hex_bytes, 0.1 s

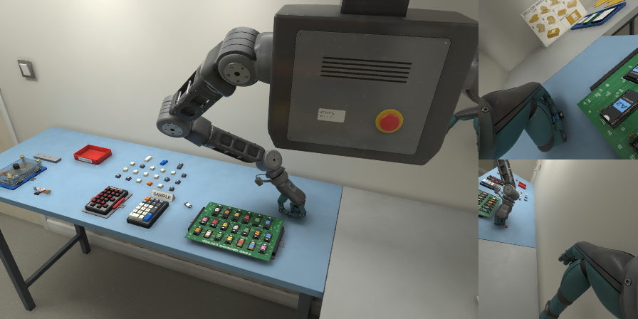R 693 496 941, 1 100 1, -60 0 80, 96, tips 15 -12 123, 21 106 124, 4 106 125, -13 107 122. L 194 805 938, 0 100 0, -89 0 46, 4, tips 18 -32 106, 18 -60 107, 7 -43 71, -10 -40 63. Base. Camera 803, 1 52 85, 100 -1 0

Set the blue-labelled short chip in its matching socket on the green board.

80080080080080080000080080080080080080080080080080080080082B810769795807764FBA8007F48088018108038008007F4800800800800800800
